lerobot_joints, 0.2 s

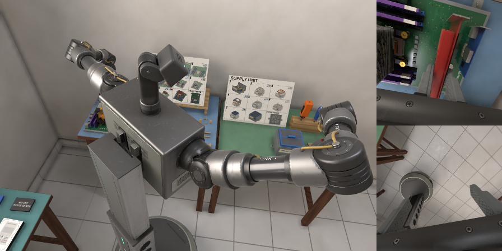R joints -15 130 15 114 -69 33 131, 400 -489 1321, 0 0 -100, 0 -100 0, 110. L joints 78 88 -117 78 -52 7 31, 276 721 969, -1 0 -100, 78 63 0, 22. Torso joints 930. Base. Camera -340 -548 2129, 50 47 -73, 72 -69 4
{"right_j1.pos": -14.8, "right_j2.pos": 129.7, "right_j3.pos": 14.7, "right_j4.pos": 113.9, "right_j5.pos": -68.7, "right_j6.pos": 33.0, "right_j7.pos": 130.7, "right_grip.pos": 100, "left_j1.pos": 78.0, "left_j2.pos": 88.3, "left_j3.pos": -117.0, "left_j4.pos": 77.9, "left_j5.pos": -52.0, "left_j6.pos": 7.0, "left_j7.pos": 30.8, "left_grip.pos": 20, "t1.pos": 930.4, "forward.pos": 0.0, "left.pos": 0.0, "turn_left.pos": 0.0}

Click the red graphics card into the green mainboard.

{"right_j1.pos": -14.8, "right_j2.pos": 129.7, "right_j3.pos": 14.7, "right_j4.pos": 113.9, "right_j5.pos": -68.8, "right_j6.pos": 33.0, "right_j7.pos": 130.7, "right_grip.pos": 100, "left_j1.pos": 77.5, "left_j2.pos": 88.0, "left_j3.pos": -117.2, "left_j4.pos": 77.6, "left_j5.pos": -51.2, "left_j6.pos": 7.2, "left_j7.pos": 31.0, "left_grip.pos": 0, "t1.pos": 930.5, "forward.pos": 0.0, "left.pos": 0.1, "turn_left.pos": 0.0}
